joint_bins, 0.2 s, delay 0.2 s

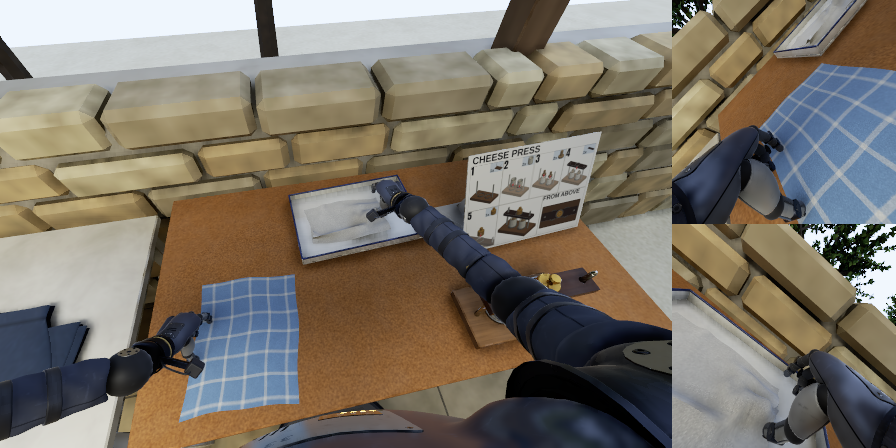R joints 29 25 -35 61 14 -22 26, 683 -258 58, 34 3 -94, 94 9 34, 48, tips 15 3 125, 15 90 126, 6 43 74, -10 40 66, -21 39 59. L joints 40 67 -102 111 -12 -36 91, 361 279 23, 0 0 -100, -96 27 1, 51, tips 15 -1 125, 15 -92 125, 7 -43 74, -10 -41 66, -21 -39 59. Torso joints 911. Base. Camera 122 -13 753, 58 -11 -81, -19 -98 0

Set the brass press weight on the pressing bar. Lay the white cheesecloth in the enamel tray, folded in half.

129 129 126 128 131 127 127 129 128 128 128 128 128 128 128 128 128 128 128 128 128 128 128 128 128 128 128 128 128 128 136 128 128 128 128 128 128 128 128 128 128 128 128 128 128 128 128 128 128 128
